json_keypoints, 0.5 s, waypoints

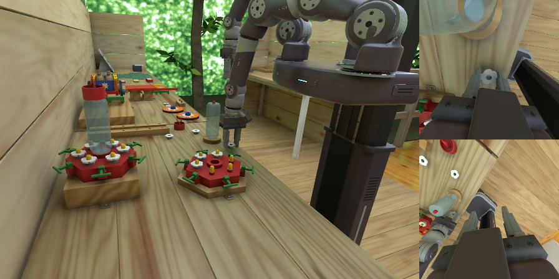R 232 -420 265, 0 1 -100, -57 -82 0, 56. L 282 -156 24, 0 -1 -100, -99 -14 0, 36. Base. Camera 564 734 405, -20 -91 -37, -98 20 4
{"right": {"points": [232.9, -420.5, 384.9, 254.0, -388.8, 265.0, 210.8, -451.0, 264.9]}, "left": {"points": [281.8, -154.4, 144.4, 254.4, -159.7, 24.4, 309.6, -151.7, 24.4]}, "base": [0.0, 0.0, 0.000]}

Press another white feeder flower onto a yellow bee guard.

{"right": {"points": [232.9, -419.6, 385.0, 253.9, -388.7, 264.8, 210.6, -450.8, 265.2]}, "left": {"points": [275.2, -119.5, 216.4, 266.5, -123.9, 96.4, 285.0, -115.8, 96.5]}, "base": [0.1, 0.0, 0.000]}
